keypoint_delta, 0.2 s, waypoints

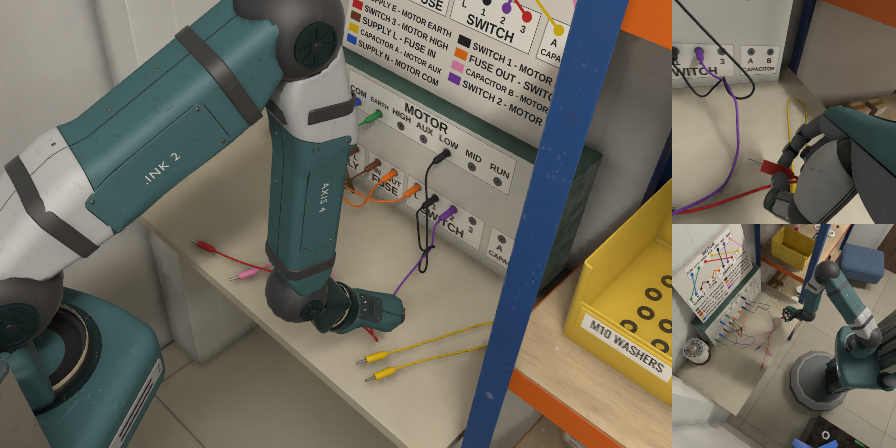R 59 857 680, -7 89 46, 100 9 -2, 1, tips 18 35 107, 20 56 108, 7 46 62. Base. Camera 1717, 1 70 72, 100 -1 0

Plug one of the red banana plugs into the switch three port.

R547500493505489518495492512t501513493i501488493m500499501 B500500500
